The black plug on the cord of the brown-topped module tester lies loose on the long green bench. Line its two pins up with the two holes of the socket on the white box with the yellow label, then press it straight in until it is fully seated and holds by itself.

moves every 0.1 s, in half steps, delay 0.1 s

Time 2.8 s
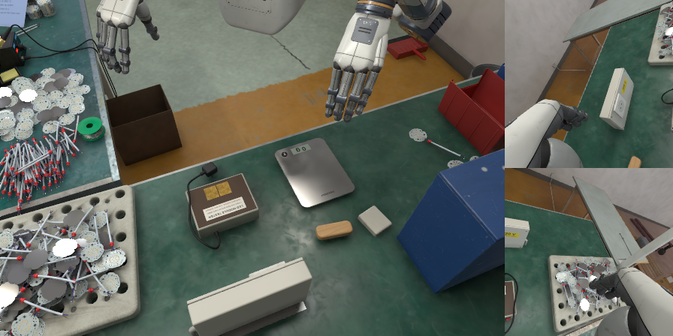C553 R439615410500600500457500410096t515488623i521606624m504606625r487607622l472604602e402587478 L537617377500600501543499590096t515512623i521394624m504394625r487393622l472396602e590613427

hold
Lm500502500
Li498500500m500519499r500511501l500502501
Li496500500m500544485r500542494l502524507
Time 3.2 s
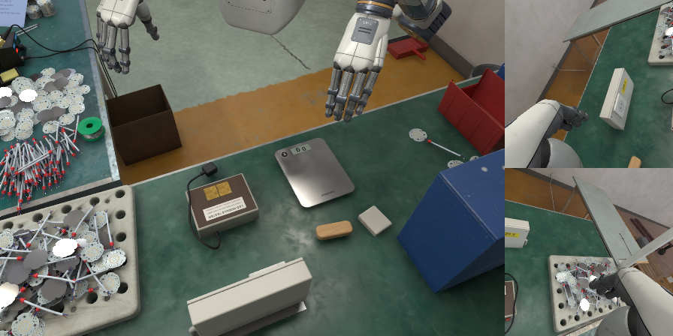C553 R439615410500600500457500410096t515488623i521606624m504606625r487607622l472604602e402587478 L537617377500600501543499590096t515512623i521394624m504395625r487393622l472396602e590613427

Li495500500m501556462r502564467l506554496
Lm502543456r503553448l507562468
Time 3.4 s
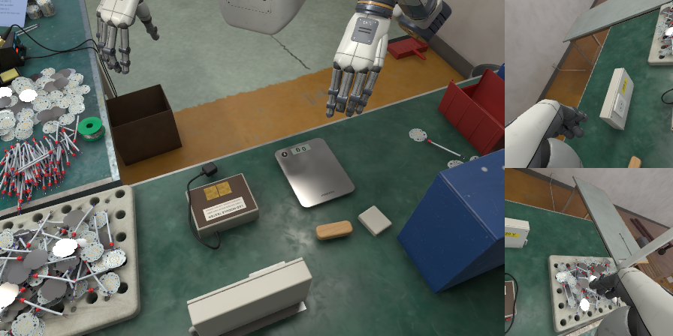C553 R439615410500600500457500410096t515488623i521606624m504606625r487607622l472604602e402587478 L537617377500600501543499590087t515512623i518395624m504426618r487420621l473409608e590613427

Li498500500m502519467r502525453l504539454
Ll501513464
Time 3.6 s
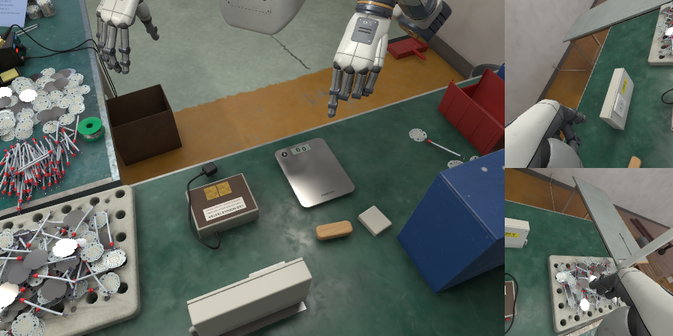C553 R439615410500600500457500410096t515488623i521606624m504606625r487607622l472604602e402587478 L537617377500600501543499590072t515512623i516396624m505455586r490460582l478458588e590613427

Lm501501493r500500492l501500485
Lm500500496l501500497
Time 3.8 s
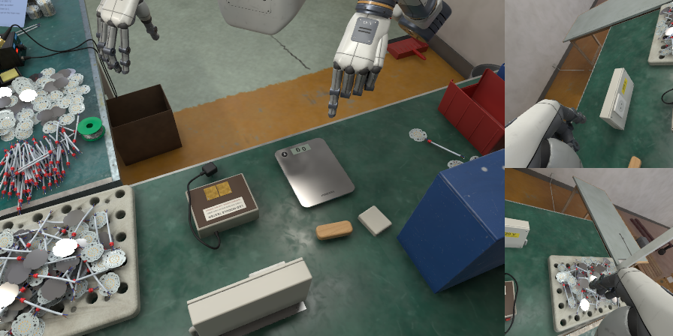C553 R439615410500600500457500410096t515488623i521606624m504606625r487607622l472604602e402587478 L537617377500600501543499590072t515512623i516395624m506456578r490460568l478461564e590613427

Lr500500498l501500498e507492505
Le514480510
